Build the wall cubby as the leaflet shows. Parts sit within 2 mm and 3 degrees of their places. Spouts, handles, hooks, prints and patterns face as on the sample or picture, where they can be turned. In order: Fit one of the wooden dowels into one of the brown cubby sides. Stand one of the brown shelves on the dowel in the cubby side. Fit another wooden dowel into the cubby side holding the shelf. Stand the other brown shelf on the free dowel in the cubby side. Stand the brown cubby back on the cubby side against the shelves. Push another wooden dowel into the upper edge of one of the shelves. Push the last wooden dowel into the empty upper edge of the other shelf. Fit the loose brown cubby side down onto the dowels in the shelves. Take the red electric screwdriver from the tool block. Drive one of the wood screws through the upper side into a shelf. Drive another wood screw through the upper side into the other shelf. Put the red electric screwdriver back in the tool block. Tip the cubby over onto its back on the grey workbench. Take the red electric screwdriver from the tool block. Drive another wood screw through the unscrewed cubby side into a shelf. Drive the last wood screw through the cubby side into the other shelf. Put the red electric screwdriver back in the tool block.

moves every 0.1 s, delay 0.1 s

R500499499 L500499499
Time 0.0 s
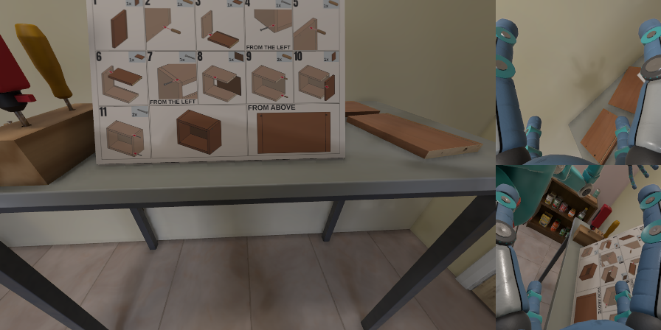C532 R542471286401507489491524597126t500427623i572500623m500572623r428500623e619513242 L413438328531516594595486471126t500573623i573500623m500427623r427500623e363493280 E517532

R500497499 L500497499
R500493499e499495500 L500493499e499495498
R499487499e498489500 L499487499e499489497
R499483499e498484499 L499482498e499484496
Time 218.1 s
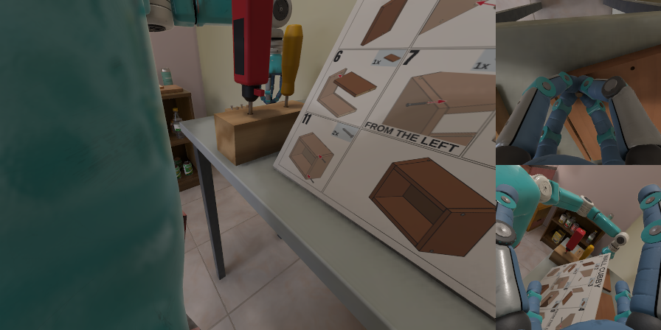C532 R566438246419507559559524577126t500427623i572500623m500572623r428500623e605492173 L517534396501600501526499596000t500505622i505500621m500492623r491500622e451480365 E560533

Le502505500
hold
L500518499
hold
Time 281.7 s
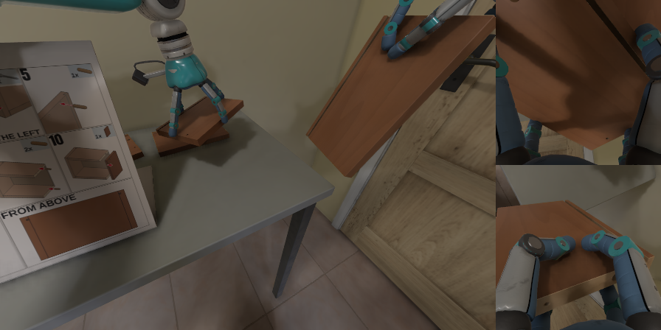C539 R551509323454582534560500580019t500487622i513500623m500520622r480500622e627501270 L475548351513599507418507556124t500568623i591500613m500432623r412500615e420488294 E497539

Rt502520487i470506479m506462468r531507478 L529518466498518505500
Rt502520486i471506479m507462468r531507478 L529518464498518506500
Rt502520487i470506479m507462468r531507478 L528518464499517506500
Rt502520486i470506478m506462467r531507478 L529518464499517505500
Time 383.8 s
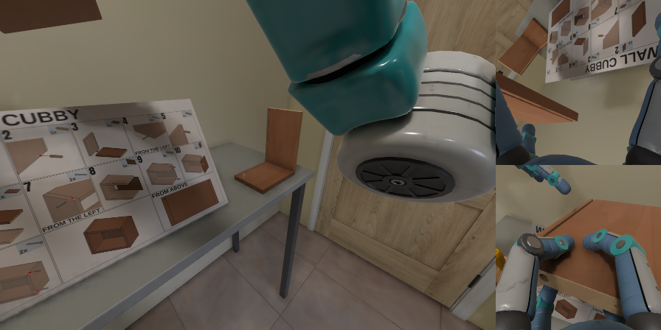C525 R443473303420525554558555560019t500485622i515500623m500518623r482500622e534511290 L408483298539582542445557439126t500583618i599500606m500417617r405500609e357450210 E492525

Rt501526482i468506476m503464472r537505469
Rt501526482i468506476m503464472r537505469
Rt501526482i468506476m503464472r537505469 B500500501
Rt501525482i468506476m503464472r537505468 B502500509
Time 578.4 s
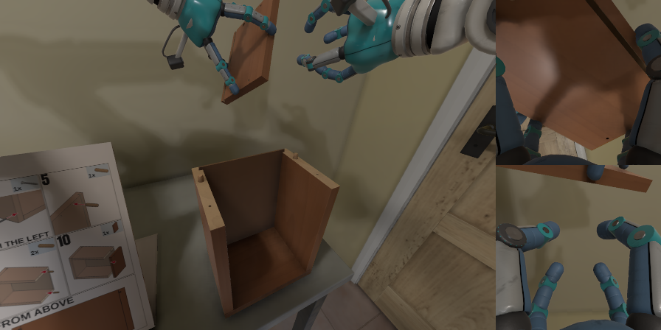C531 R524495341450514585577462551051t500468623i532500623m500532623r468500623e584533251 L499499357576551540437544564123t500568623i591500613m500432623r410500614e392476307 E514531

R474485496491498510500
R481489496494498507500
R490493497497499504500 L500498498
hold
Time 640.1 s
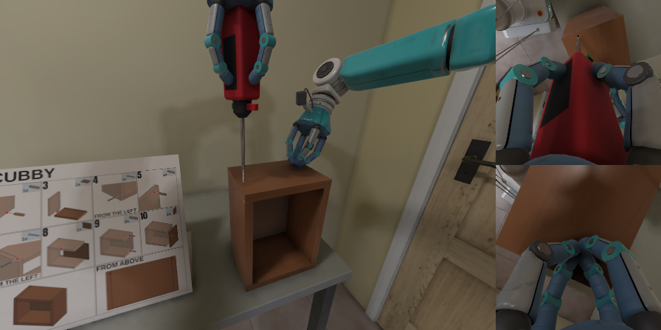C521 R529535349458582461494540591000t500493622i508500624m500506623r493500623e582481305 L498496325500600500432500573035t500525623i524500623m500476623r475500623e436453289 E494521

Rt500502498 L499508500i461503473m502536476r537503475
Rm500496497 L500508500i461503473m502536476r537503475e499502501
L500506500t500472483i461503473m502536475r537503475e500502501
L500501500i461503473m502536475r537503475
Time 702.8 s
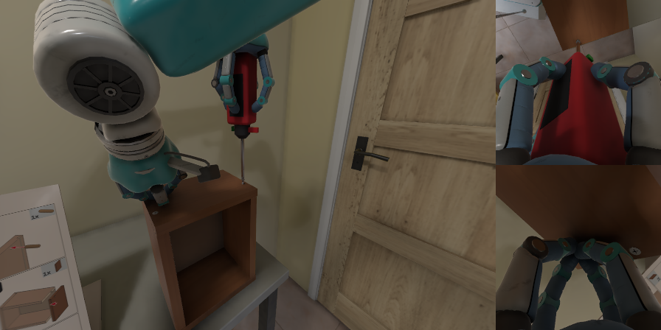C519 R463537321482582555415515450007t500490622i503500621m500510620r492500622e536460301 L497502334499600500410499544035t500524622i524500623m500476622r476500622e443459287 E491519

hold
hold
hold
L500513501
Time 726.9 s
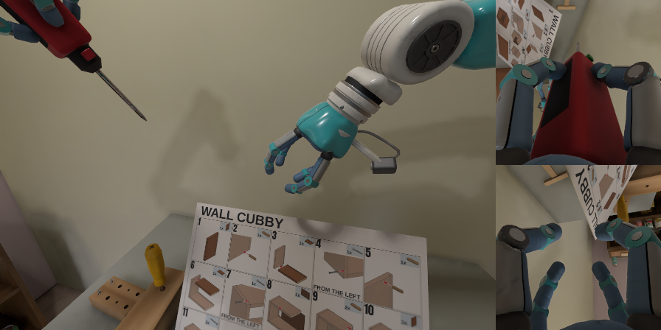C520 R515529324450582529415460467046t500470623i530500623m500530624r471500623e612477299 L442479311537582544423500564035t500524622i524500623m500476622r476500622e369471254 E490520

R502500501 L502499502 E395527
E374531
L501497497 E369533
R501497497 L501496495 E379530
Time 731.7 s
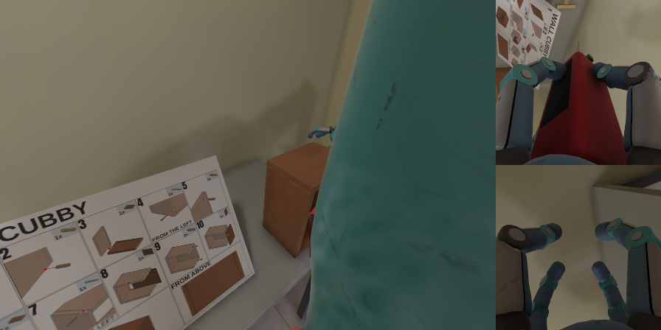C532 R563567390445545571450551430046t500470623i530500623m500530624r470500623e591472349 L400475240491582557401500484035t500524622i524500623m500476622r476500622e396467148 E440532

R527509454507497495500
R526509453507496495500
R525509452506496495500
R525509453506497495500
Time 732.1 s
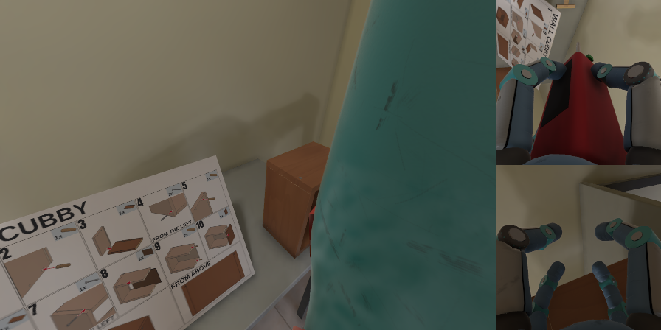C532 R575571370445541572458561433046t500470623i530500623m500530624r470500623e597481345 L400475240491582557401500484035t500524622i524500623m500476622r476500622e396467148 E440532

R525509453506497495500
R523509453505497496500
R516508451505498498500
R504505453506499500500e510527482
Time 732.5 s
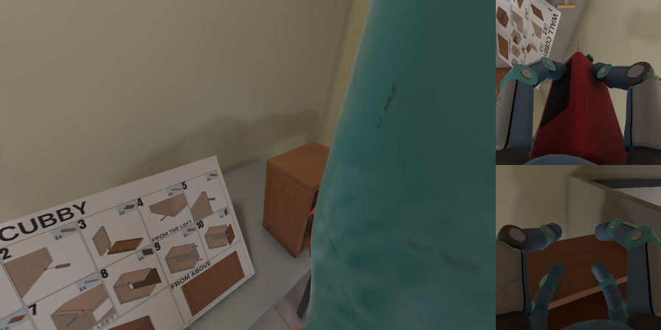C532 R585576347444539573466570437046t500470623i530500623m500530624r470500623e603491337 L400475240491582557401500484035t500524622i524500623m500476622r476500622e396467148 E440532

R482500462504501505500
R464497474503503510500
R464495484502504510500
R474496490501503507500
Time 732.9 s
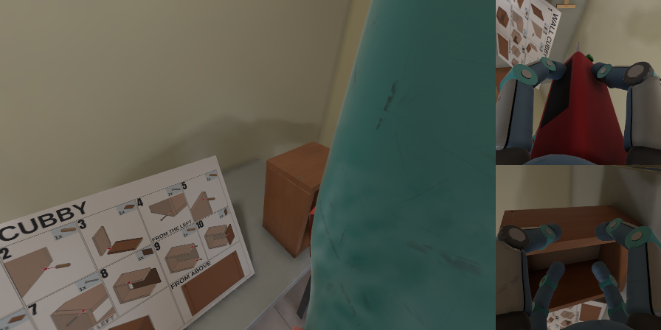C532 R576576335443530577458570442046t500470623i530500623m500530624r470500623e604500333 L400475240491582557401500484035t500524622i524500623m500476622r476500622e396467148 E440532

R487497495500501504500
R496498499
hold
hold
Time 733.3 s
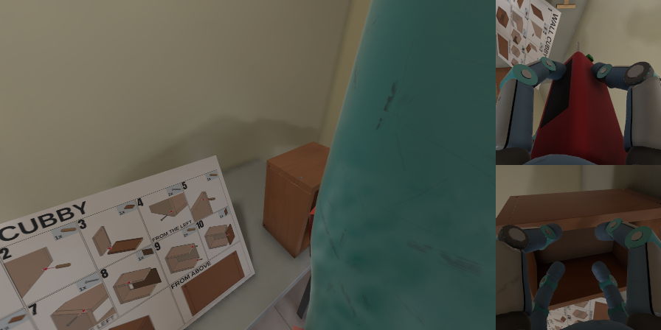C532 R571575333443527578454568443046t500470623i530500623m500530624r471500623e604501332 L400475240491582557401500484035t500524622i524500623m500476622r476500622e396467148 E440532

hold
hold
R500500500
hold
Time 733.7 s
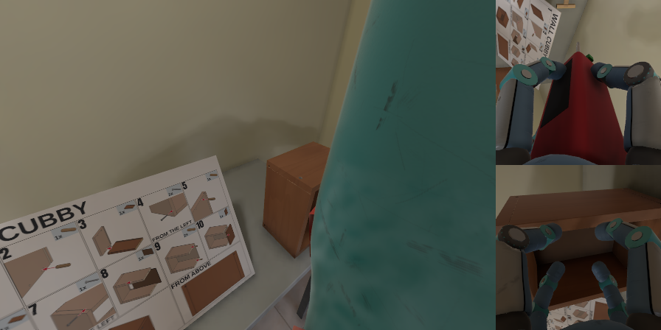C532 R571575333443527578454568443046t500470623i530500623m500530624r470500623e604502332 L400475240491582557401500484035t500524622i524500623m500476622r476500622e396467148 E440532

hold
R500499502
R498498511501500500500
R495497521501501500500
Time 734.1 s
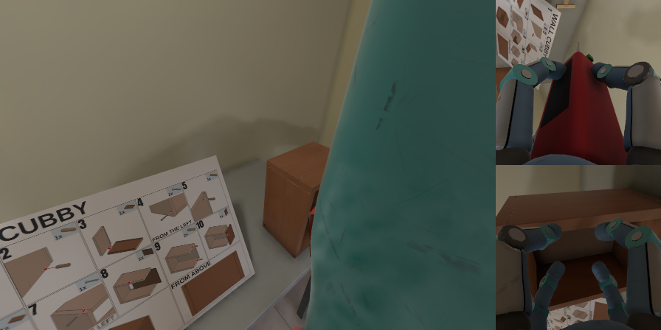C532 R570575334443527578454568443046t500470623i530500623m500530624r471500623e604501333 L400475240491582557401500484035t500524622i524500623m500476622r476500622e396467148 E440532

R492499523
R489503520
R488505518
R489504517
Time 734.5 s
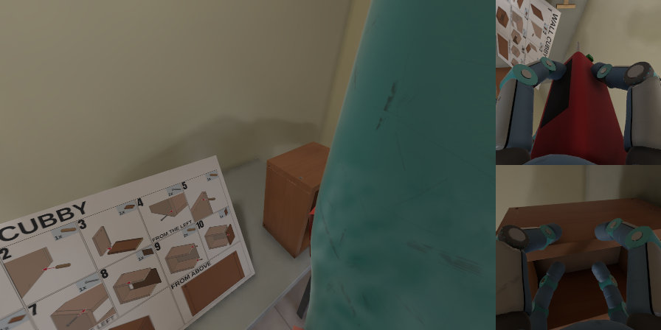C532 R566576343444526578453568444046t500470623i530500623m500530624r471500623e601499337 L400475240491582557401500484035t500524622i524500623m500476622r476500622e396467147 E440532

R489504517
R489504515
R494502508
R498500502
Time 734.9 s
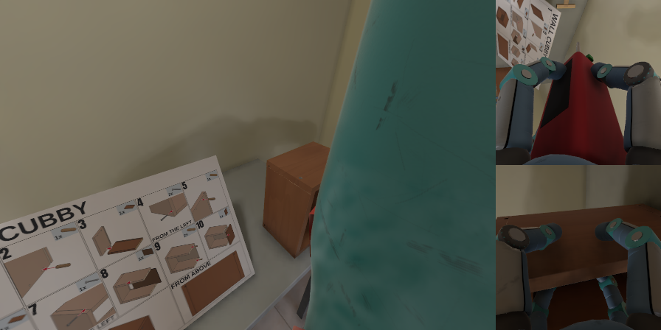C532 R561578350444526579453568444046t500470623i530500623m500530624r470500623e599499338 L400475240491582557401500484035t500524622i524500623m500476622r476500622e396467147 E440532

hold
R501499499501500500500
hold
hold
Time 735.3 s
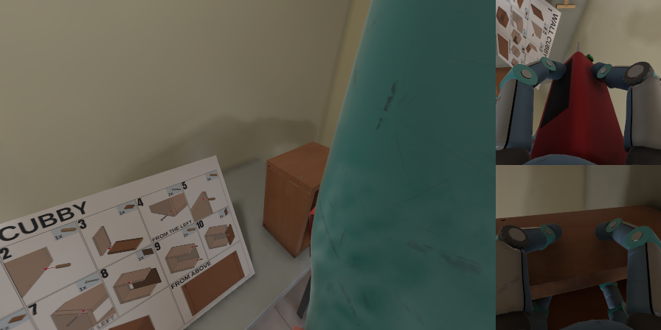C532 R561578350444526579453568444046t500470623i530500623m500530624r470500623e599500338 L400475240491582557401500484035t500524622i524500623m500476622r476500622e396467148 E440532

Rt500505500i495500500m500495500r504500500
Rm500494500
Rt500505500i494500500m500494500r504500500
Rt500505500i494500500m500494500r505500500
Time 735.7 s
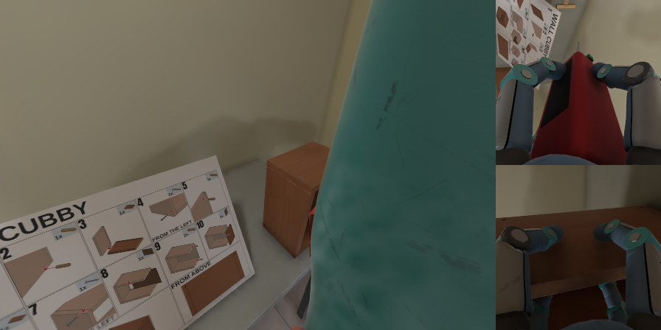C532 R561578350444526579453569444038t500474623i526500623m500526624r473500623e599500338 L400475240491582557401500484035t500524622i524500623m500476622r476500622e396467148 E440532

R500499500t500505500i494500500m500494500
Rt500505500i494500500m500494500r504500500
Rt500505500i494500500m500494499r505500500
Rt500505500i494500500m500499499
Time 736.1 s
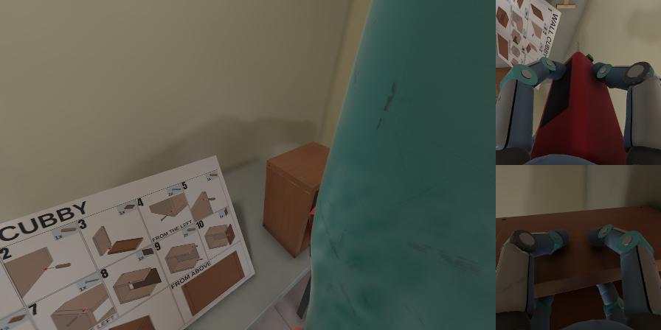C532 R561578350444526579453569444026t500481623i519500624m500520624r478500623e599500338 L400475240491582557401500484035t500524622i524500623m500476622r476500622e396467148 E440532

Rt500505500i494500500m500499499r505500500
Rt500505497i492500496m500491496r507500497
Rt500514492i478500487m500475487r521500489
Rt500520487i471500479m500468480r529500481
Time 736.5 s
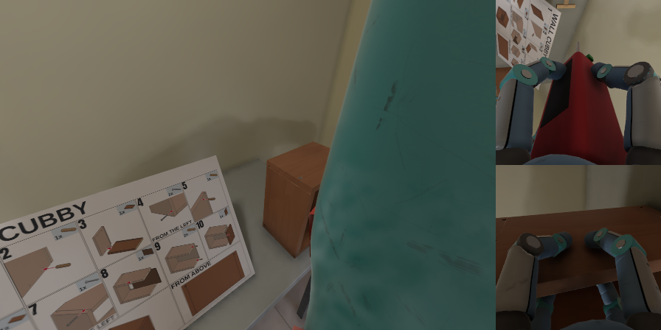C532 R561578350444526579453569444021t500484623i516500623m500519623r481500623e599500338 L400475240491582557401500484035t500524622i524500623m500476622r476500622e396467148 E440532

Rt500519489i473500481m500470481r527500483
Ri473500482m500471482
Rt500517490
hold
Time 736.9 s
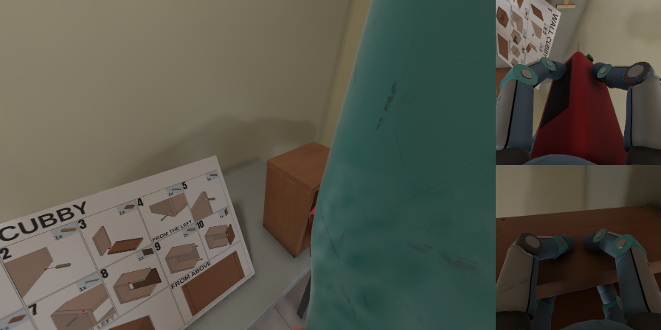C532 R561578350444526579453568444020t500485622i515500623m500518623r482500622e599500338 L400475240491582557401500484035t500524622i524500623m500476622r476500622e396467148 E440532

hold
R499496503498500498500
R497494506496500497500
R495492508495500497500t500518489i472501480m500469480r527501482
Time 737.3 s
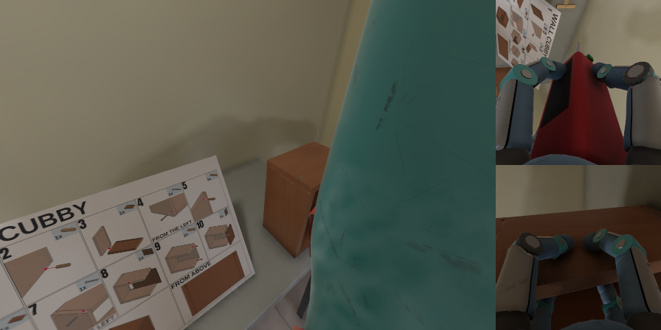C532 R561578351444529578455568442020t500485622i515500623m500518623r482500622e598497340 L400475240491582557401500484035t500524622i524500623m500476622r476500622e396467148 E440532

R495492507495500496500t500521487i469501477m500467477r530501479
R494492507495500496500t500523485i466501473m500464473r533501476
R494492508495500496500t500524483i465501471m500463471r535501474
R494490510494501496500i465501471r535501474
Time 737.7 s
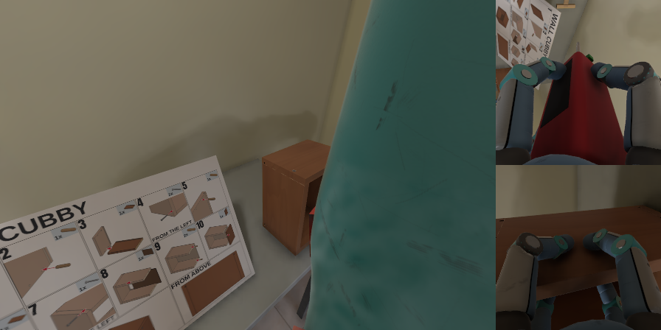C532 R558576354446538575459566437019t500485622i515500623m500518623r482500622e596489344 L400475240491582557401500484035t500524622i524500623m500476622r476500622e396467147 E440532

R492489512492501495500i465501471r535501474
R490489514491500493500
R489489515490500492500
R489490516490500492500
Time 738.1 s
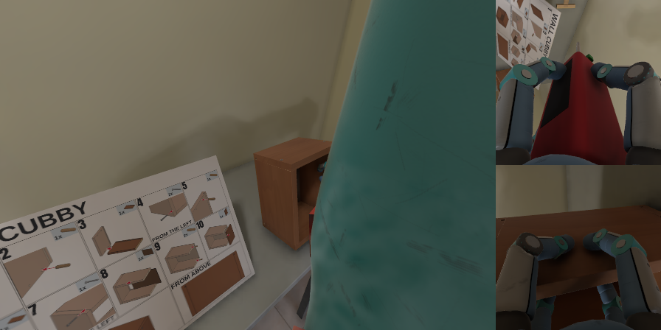C532 R554572360451555568466560427019t500485622i515500623m500518623r482500622e592476348 L400475240491582557401500484035t500524622i524500623m500476622r476500622e396467147 E440532

R489492517490501493500
R489493517490501493500i465501471r535501473
R489493517489500492500
R489494518489500492500
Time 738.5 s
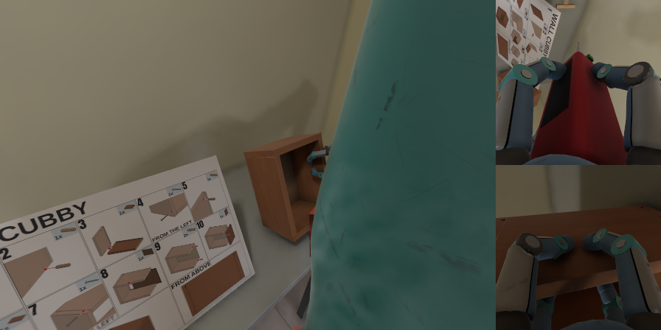C532 R549571367458568559471552419019t500485622i515500623m500518623r482500622e587464350 L400475240491582557401500484035t500524622i524500623m500476622r476500622e396467147 E440532

R489495518490500492500
R489497517491500492500t500523484i465501471r535501473
R489498517491500492500i465501471r535501473
R489498517490500492500i465501471r534501473
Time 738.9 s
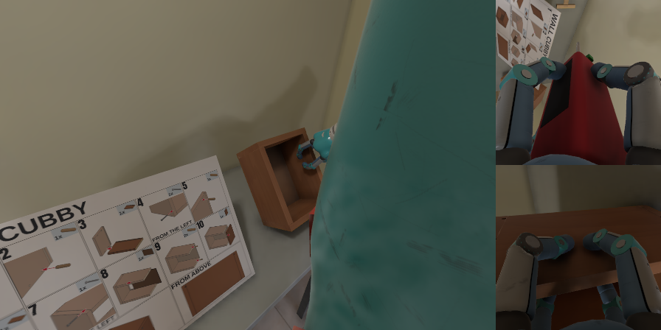C532 R544571374467582547477541412019t500485622i515500623m500518623r482500622e584458351 L400475240491582557401500484035t500524622i524500623m500476622r476500622e396467147 E440532

R489499517490500492500i465501471r534502473
R490500515492500493500i465502471r534502473
R491501512493500494500i465502471r535502473
R492501511493500495500i465502471r535502473
